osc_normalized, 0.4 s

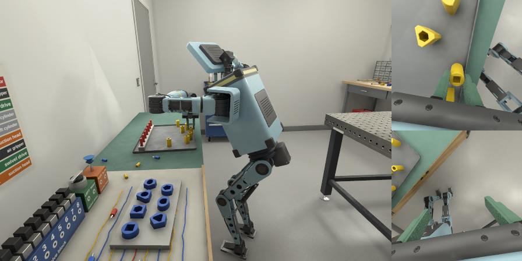R 307 -303 331, 0 0 -100, 0 -100 0, 110. L 352 77 63, 0 1 -100, -89 -46 -1, 27. Base. Camera -381 1263 528, 48 -81 -33, -87 -49 -4

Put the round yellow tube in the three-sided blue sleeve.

[0.000, 0.000, 0.000, 0.000, 0.000, 0.000, -1.00, 0.062, 0.461, 0.351, -0.004, -0.006, -0.023, 0.67, 0.000, 0.000, 0.000]
